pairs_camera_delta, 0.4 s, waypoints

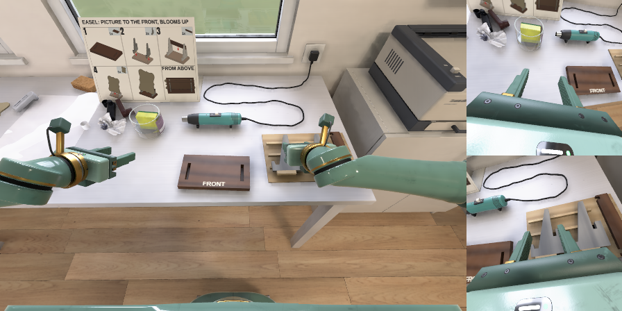R 182 -27 602, -4 -24 97, 100 -4 3, 52. L -296 -4 537, 20 -22 95, 97 21 -15, 60. Base. Head 0 54. Camera 583, 0 -59 -81

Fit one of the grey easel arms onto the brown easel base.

R: position x=-3 y=+4 z=+26 rotation rx=+0.0 ry=+0.1 rz=+0.5 | L: position x=+0 y=+0 z=+0 rotation rx=+0.1 ry=+0.0 rz=+0.0 | base forward=+0 left=+0 turn_left=+0.0 | head pan=-0.1 tilt=-0.1
